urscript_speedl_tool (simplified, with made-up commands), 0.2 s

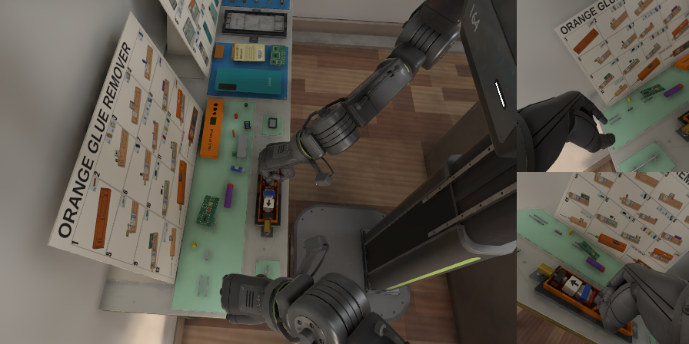R 44 654 306, -2 99 -13, -99 0 15, 0, tips 18 37 67, 15 39 104, 5 37 62, -8 34 56, -19 32 50. L -9 559 78, 1 98 21, 100 1 -6, 9, tips 12 -24 105, 13 -55 105, 6 -36 62, -8 -34 55, -18 -32 50. Base. Camera 687, 2 89 45, 100 -2 0

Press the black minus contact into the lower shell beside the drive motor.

right: speedl(in_tool([0.001, 0.008, 0.000, 0.00, -0.02, 0.00]), a=5)
right: rq_move(255)
right: set_thumb([0.000, 0.000, 0.000])
right: set_index([0.005, 0.002, 0.002])
right: set_middle([0.000, 0.000, 0.000])
right: set_ring([0.000, 0.000, 0.000])
right: set_little([0.000, 0.000, 0.000])
left: speedl(in_tool([0.000, 0.000, 0.000, 0.00, 0.00, 0.00]), a=5)
left: rq_move(225)
left: set_thumb([0.000, 0.000, 0.000])
left: set_index([0.000, 0.000, 0.000])
left: set_middle([0.000, 0.000, 0.000])
left: set_ring([0.000, 0.000, 0.000])
left: set_little([0.000, 0.000, 0.000])
set_base([0.000, 0.000, 0.00])
